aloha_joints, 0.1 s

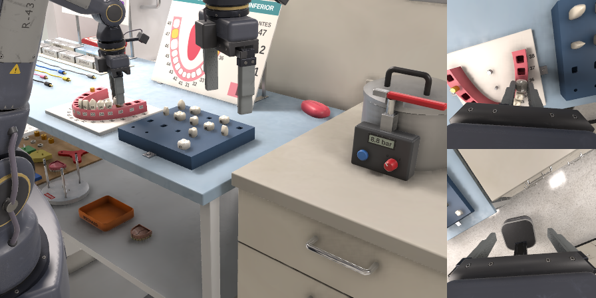R joints -27 20 -10 93 -16 74 30, 443 -138 253, 0 1 -100, -12 -99 -1, 110. L joints 48 39 31 82 -44 60 -7, 483 459 65, 2 0 -100, -6 -100 -1, 24. Torso joints 514. Base. Camera 35 -781 511, 48 77 -42, 85 -53 -1
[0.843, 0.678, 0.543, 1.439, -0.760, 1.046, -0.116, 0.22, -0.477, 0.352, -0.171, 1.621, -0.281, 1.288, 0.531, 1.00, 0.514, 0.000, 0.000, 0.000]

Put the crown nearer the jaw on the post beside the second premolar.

[0.906, 0.633, 0.567, 1.530, -0.751, 0.903, -0.122, 0.00, -0.476, 0.353, -0.171, 1.621, -0.281, 1.287, 0.531, 1.00, 0.514, 0.000, 0.000, 0.000]
